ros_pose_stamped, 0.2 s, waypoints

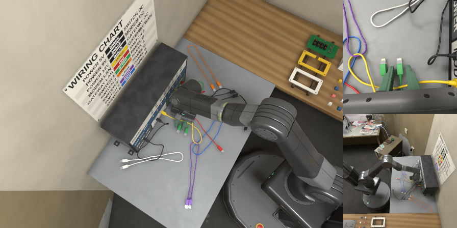R 625 217 779, -21 41 -89, 90 44 0, 23. Base. Camera 436 434 1878, 23 -20 -95, -68 -73 -1
pose: {position: {x: 0.6248, y: 0.2170, z: 0.7793}, orientation: {x: -0.515, y: -0.824, z: -0.124, w: 0.203}}
gripper: {position: 0.0234}
base: {forward: 0.0000, left: 0.0000, turn_left: 0.000}

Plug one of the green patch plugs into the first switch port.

pose: {position: {x: 0.6251, y: 0.2168, z: 0.7791}, orientation: {x: -0.515, y: -0.824, z: -0.124, w: 0.202}}
gripper: {position: 0.0004}
